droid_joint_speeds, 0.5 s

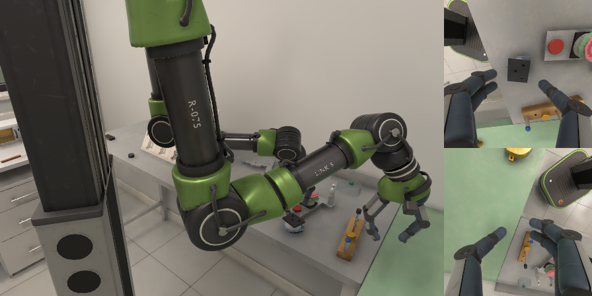R joints -6 2 111 -23 -79 -147, 519 -221 216, 0 0 -100, -86 50 0, 37, tips 0 -27 145, 12 26 147, -12 26 147. L joints -28 -3 96 -29 -67 -130, 464 72 97, -3 -1 -100, 95 30 -3, 68, tips 0 43 145, 12 -42 147, -12 -42 147. Torso joints 826. Base. Camera 47 -609 639, 23 88 -41, 97 -25 0

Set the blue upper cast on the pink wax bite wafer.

[0.00, 0.00, 0.00, 0.00, 0.00, 0.00, 0.71, 0.000, 0.000, 0.000, 0.000, 0.000, 0.000, 0.000, 0.000, 0.000, -0.01, 0.01, -0.13, -0.05, 0.10, 0.07, 0.46, 0.000, 0.000, 0.000, 0.000, 0.000, 0.000, 0.000, 0.000, 0.000, 0.000, 0.000, 0.000, 0.000]
